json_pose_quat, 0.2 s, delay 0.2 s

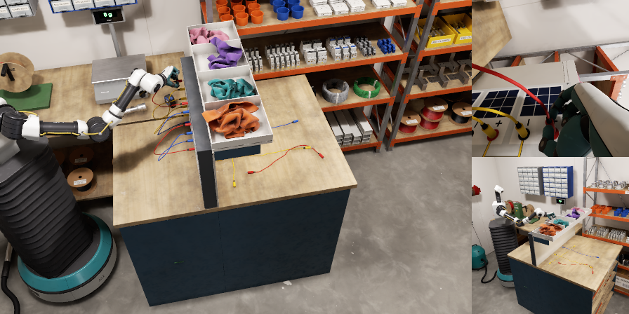R 692 -496 342, 64 -37 -67, 68 69 26, 2, tips 19 34 106, 20 57 108, 6 45 63, -10 43 56, -22 42 51. Base. Camera -597 -1725 1691, 55 39 -73, 55 -83 -3
{"arm": {"position": [0.692, -0.496, 0.342], "rotation": [0.402, 0.395, 0.825, -0.034], "gripper": 0.002, "thumb": [0.019, 0.034, 0.106], "index": [0.020, 0.057, 0.108], "middle": [0.006, 0.045, 0.063], "ring": [-0.010, 0.043, 0.056], "little": [-0.022, 0.042, 0.051]}, "base": [0.000, 0.000, 0.000]}

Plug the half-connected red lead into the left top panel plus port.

{"arm": {"position": [0.696, -0.500, 0.342], "rotation": [0.402, 0.396, 0.825, -0.034], "gripper": 0.000, "thumb": [0.020, 0.047, 0.099], "index": [0.021, 0.044, 0.099], "little": [-0.021, 0.041, 0.051]}}
